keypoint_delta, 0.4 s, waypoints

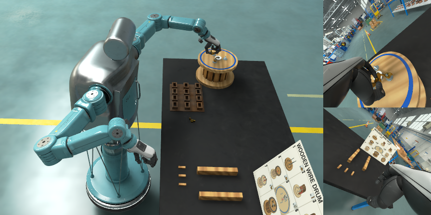R -40 1053 756, 1 100 0, 96 0 -29, 26, tips 16 18 124, 15 75 125, 6 43 74. L 352 1113 1654, 0 100 0, -100 0 -9, 5, tips 18 -32 107, 18 -60 108, 7 -45 63. Base. Camera 2157, 2 69 72, 100 -2 0

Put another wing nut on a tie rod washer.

R500500500504500499496500501t500500500i500500500m500500500 L522505565508500500498499501t500496497i501506497m500500500 B500500500
